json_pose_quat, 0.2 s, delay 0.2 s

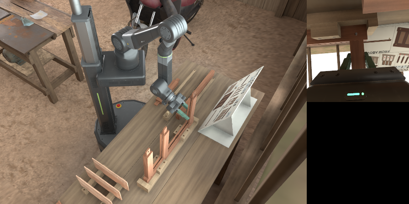R 404 -406 904, 73 -54 -42, 60 80 0, 40. Base. Camera 193 -1267 2072, 1 63 -77, 100 -4 -1
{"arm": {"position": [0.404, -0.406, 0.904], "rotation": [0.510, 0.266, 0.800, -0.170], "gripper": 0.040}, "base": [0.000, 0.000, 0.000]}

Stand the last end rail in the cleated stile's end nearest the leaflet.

{"arm": {"position": [0.404, -0.406, 0.902], "rotation": [0.506, 0.268, 0.802, -0.168], "gripper": 0.058}}
